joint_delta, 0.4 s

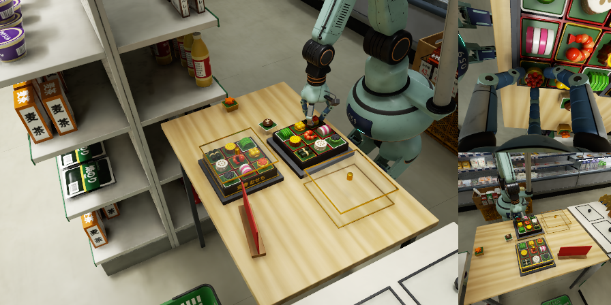R joints -6 1 141 -2 27 29, 271 31 71, 1 0 -100, 94 -35 1, 35, tips 0 -26 146, 22 13 146, -22 13 146. Torso joints 227. Base. Camera 914 929 927, -25 -70 -67, -91 41 -10

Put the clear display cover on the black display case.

R448459467489575563516t500492500i507504500m493504500 B500500500
